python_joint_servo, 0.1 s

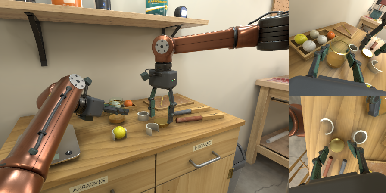R joints 90 36 -81 64 -85 82 -67, 656 -55 39, 0 1 -100, 92 38 1, 77. L joints 41 29 -15 87 78 -59 140, 766 92 49, 43 -81 -41, -88 -47 0, 67. Torso joints 362. Camera 149 270 303, 86 -42 -29, -44 -90 0
right.servo_j([1.573, 0.626, -1.415, 1.111, -1.477, 1.431, -1.168])
right.gripper.move(0.077)
left.servo_j([0.719, 0.502, -0.257, 1.514, 1.361, -1.033, 2.448])
left.gripper.move(0.067)
torso.move(0.362)

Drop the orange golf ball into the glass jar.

right.servo_j([1.560, 0.640, -1.357, 1.058, -1.434, 1.377, -1.130])
left.servo_j([0.720, 0.502, -0.257, 1.514, 1.361, -1.033, 2.449])
left.gripper.move(0.058)
